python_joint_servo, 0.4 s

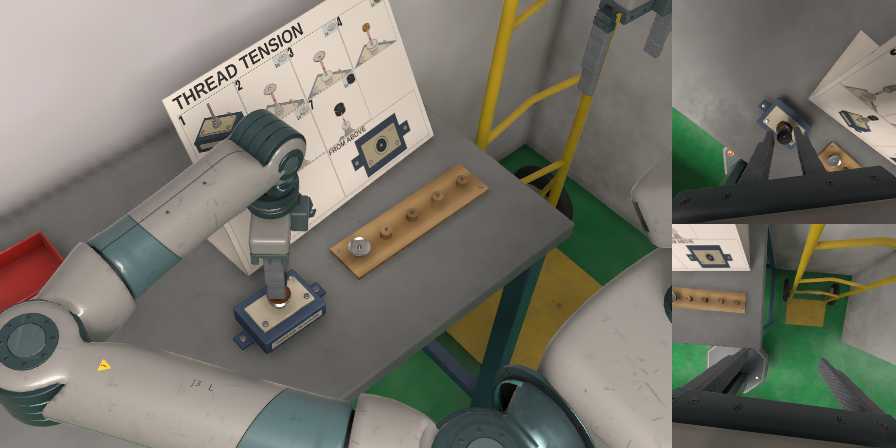R joints 108 70 -81 124 -70 107 -123, 439 -381 240, 0 0 -100, 0 -100 0, 128. L joints 92 43 -86 122 93 -94 133, 502 183 103, 0 0 -100, 80 -60 0, 36. Torso joints 614. Base. Camera -94 526 1097, 49 -37 -79, -59 -81 1
right.servo_j([1.888, 1.219, -1.420, 2.156, -1.221, 1.876, -2.141])
right.gripper.move(0.128)
left.servo_j([1.597, 0.749, -1.502, 2.136, 1.631, -1.635, 2.318])
left.gripper.move(0.036)
torso.move(0.614)
base.move(0.000, 0.000, 0.000)

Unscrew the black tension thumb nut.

right.servo_j([1.890, 1.218, -1.418, 2.154, -1.219, 1.879, -2.140])
left.servo_j([1.590, 0.747, -1.489, 2.137, 1.629, -1.643, 1.295])
torso.move(0.612)
